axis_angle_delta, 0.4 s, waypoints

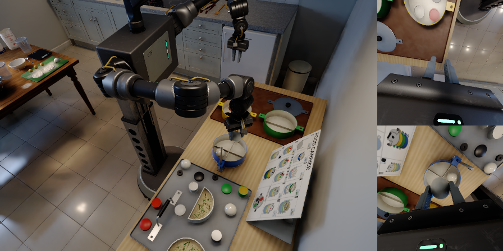R 559 -114 225, 0 0 -100, -75 -66 0, 43. L 403 395 293, 0 0 -100, -99 15 0, 22. Base. Camera 669 -748 1013, -32 58 -75, 91 42 -7

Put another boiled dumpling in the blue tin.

right position: 0.0 0.0 -13.1; gripper: 4.1
left position: 0.0 0.0 0.0
base: 0.0 0.0 0.0
